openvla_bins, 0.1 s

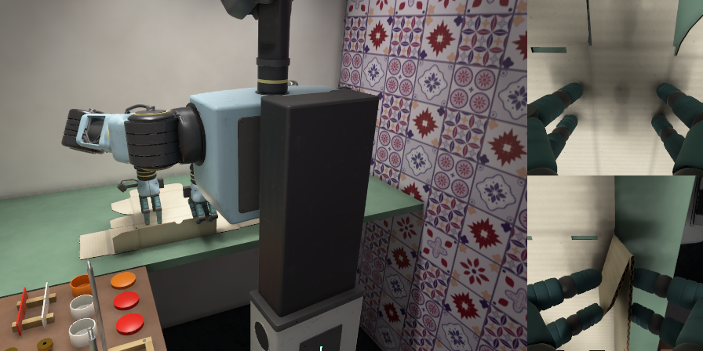R -183 140 1139, -2 93 37, 41 35 -84, 20, tips 19 -18 109, 19 19 109, -19 19 109, -19 -19 109. L -371 131 1249, -1 93 36, -41 -33 85, 68, tips 19 47 131, 19 -38 130, -19 -47 131, -19 47 130. Base. Camera 607, 1 -93 -37

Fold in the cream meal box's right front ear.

128 125 127 128 128 128 44 128 128 128 128 128 128 128 128 128 128 128 128 128 124 127 128 128 128 161 128 128 128 128 128 128 128 128 128 128 128 128 128 128 128
